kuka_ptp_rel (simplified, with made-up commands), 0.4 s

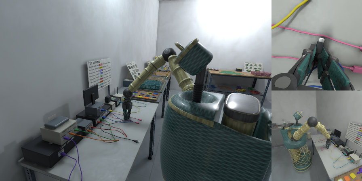R joints 137 26 22 114 -49 -40 123, 671 -193 825, -1 7 -100, -99 -16 0, 16. Torso joints 521. Base. Camera -106 699 1474, 58 -76 -31, -79 -61 2

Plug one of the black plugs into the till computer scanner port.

PTP_REL {A1 -1.12, A2 -0.71, A3 0.95, A4 -2.32, A5 1.15, A6 -0.97, A7 -0.95}
GRIP(0.0)
